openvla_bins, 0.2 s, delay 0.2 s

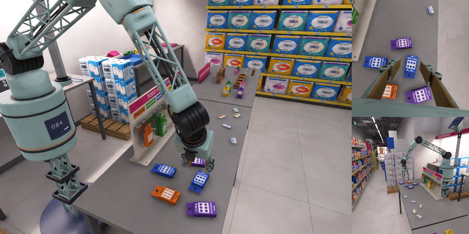R 99 208 857, 16 60 78, 91 22 -36, 74. Base. Camera 1574, -1 -87 -50

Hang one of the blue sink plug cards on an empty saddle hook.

129 128 128 128 128 127 107 128 128 128
